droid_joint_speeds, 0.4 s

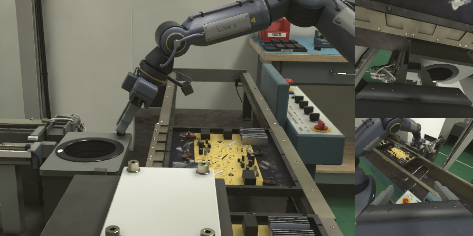R joints -20 7 -12 103 42 61 75, 425 -44 1149, 15 83 -54, 98 -5 19, 110. L joints -2 54 -73 65 45 45 171, 569 601 950, 31 39 -87, -78 63 0, 33. Torso joints 487. Camera -246 1207 1278, 69 -66 -29, -69 -73 2

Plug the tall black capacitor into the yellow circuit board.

[0.00, 0.00, 0.00, 0.00, 0.00, 0.00, 0.00, 0.00, -0.04, -0.07, -0.06, -0.04, -0.05, 0.10, 0.03, 0.77, 0.000]
